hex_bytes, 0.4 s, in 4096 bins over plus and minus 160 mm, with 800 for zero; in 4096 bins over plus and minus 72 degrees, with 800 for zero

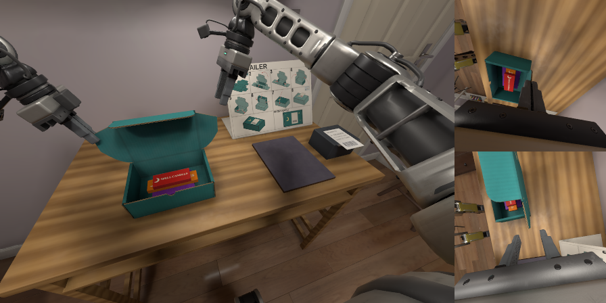R -17 188 449, -32 94 -13, -31 2 95, 40. L -350 250 338, 33 94 9, -32 2 95, 2. Base. Head -17 41. Camera 434, 0 66 75, 100 0 0

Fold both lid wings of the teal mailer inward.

7F980781D800800800A2E800800800800800800FFF800800800800800
